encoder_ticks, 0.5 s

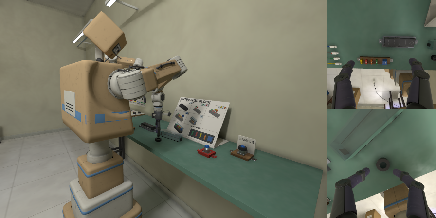R joints 112 -3 -119 98 -58 16 -45, 355 -62 852, 0 0 -100, -57 -82 0, 55, tips 0 -36 146, 0 35 147. L joints 134 21 -130 80 -75 42 -129, 454 281 1026, 0 0 -100, 0 -100 0, 126, tips 0 75 146, 0 -74 147. Torso joints 450. Base. Camera -264 -746 1168, 69 71 -17, 72 -69 2
3326,2017,693,3163,1393,2227,1538,55,0,-36,146,0,35,147,3569,2283,564,2955,1192,2522,575,126,0,75,146,0,-74,147,450,0,0,2048

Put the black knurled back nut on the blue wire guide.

3274,2014,661,3147,1413,2182,1524,56,0,-37,146,0,36,147,3569,2284,564,2956,1192,2522,575,126,0,75,146,0,-74,147,450,0,0,2048
